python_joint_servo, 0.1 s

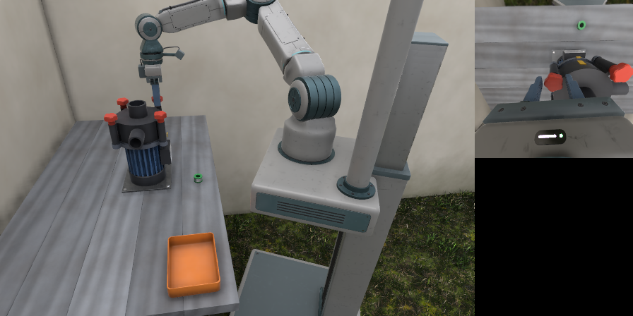R joints 54 58 81 100 -59 77 -171, 566 -47 1024, 0 0 -100, -51 86 0, 47. Torso joints 560. Base. Camera 30 814 1401, 24 -82 -52, -96 -29 2
arm.servo_j([0.950, 1.009, 1.411, 1.749, -1.027, 1.342, -2.982])
arm.gripper.move(0.047)
torso.move(0.560)
base.move(0.000, 0.000, 0.000)

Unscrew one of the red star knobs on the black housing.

arm.servo_j([0.947, 0.996, 1.400, 1.748, -1.014, 1.331, -2.912])
